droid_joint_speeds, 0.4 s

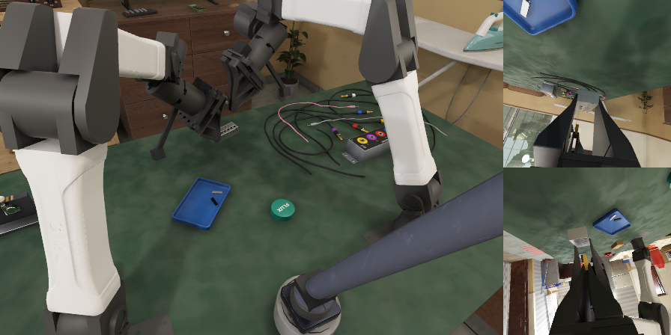R joints 21 34 61 78 41 -76, 427 -47 949, -20 74 -65, -98 -21 5, 5. L joints 29 20 96 30 54 -37, 418 9 890, 10 -73 -67, 98 19 -6, 29. Camera -145 192 1307, 67 -35 -66, -42 -91 5

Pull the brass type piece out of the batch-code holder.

[-0.02, -0.02, 0.06, 0.00, -0.01, -0.03, 1.00, 0.00, 0.00, 0.00, 0.00, 0.08, 0.04, 0.74]
